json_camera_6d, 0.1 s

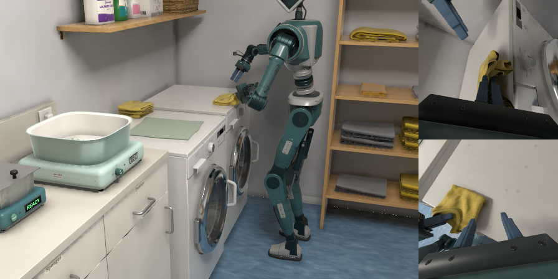R 155 -373 2890, -54 84 9, -32 -31 89, 55. L 156 -262 2782, -46 5 89, 34 93 12, 4. Base. Camera 703, 0 -95 -32
{"right": {"position": [0.155, -0.373, 2.890], "rotation": [-0.779, -0.450, -0.436, -0.323, -0.308, 0.895], "gripper": 0.055}, "left": {"position": [0.156, -0.262, 2.782], "rotation": [0.821, -0.358, 0.444, 0.341, 0.932, 0.122], "gripper": 0.004}, "base": [0.000, 0.000, 0.000]}

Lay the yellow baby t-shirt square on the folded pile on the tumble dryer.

{"right": {"position": [0.155, -0.372, 2.890], "rotation": [-0.780, -0.450, -0.436, -0.323, -0.308, 0.895], "gripper": 0.055}, "left": {"position": [0.147, -0.276, 2.779], "rotation": [0.786, -0.448, 0.427, 0.459, 0.885, 0.084], "gripper": 0.000}, "base": [0.000, 0.000, 0.000]}
